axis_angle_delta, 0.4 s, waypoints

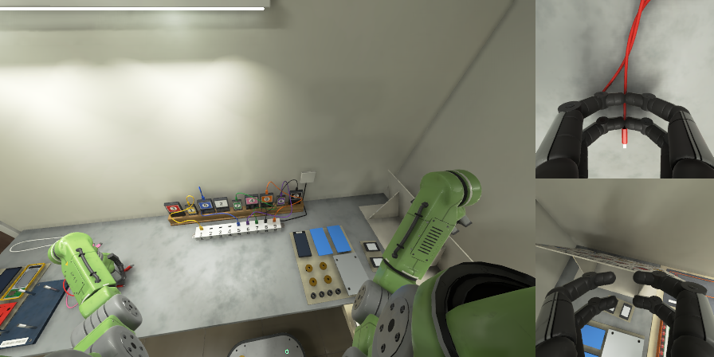R 356 -593 326, 17 -62 -76, -97 -26 0, 21, tips 19 -18 131, 18 18 130, -18 18 131, -18 -18 130. L 451 550 13, 0 0 -100, 85 52 0, 0, tips 18 6 132, 18 -7 131, -18 -7 131, -18 8 131. Base. Camera 114 -12 802, 71 -11 -69, -15 -99 0

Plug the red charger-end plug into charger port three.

right position: 0.0 0.0 0.0; gripper: 2.1; thumb: 0.0 0.0 0.0; index: 0.0 0.0 0.0; middle: 0.0 0.0 0.0; ring: 0.0 -0.1 0.0
left position: 0.2 0.4 4.8; rotation: 0.87 -0.41 -0.26 2.8; gripper: 0.0; thumb: 0.0 -1.2 -0.9; index: 0.0 1.8 -1.2; middle: 0.0 1.6 -1.1; ring: 0.0 -1.6 -1.1
base: 0.0 0.0 0.0
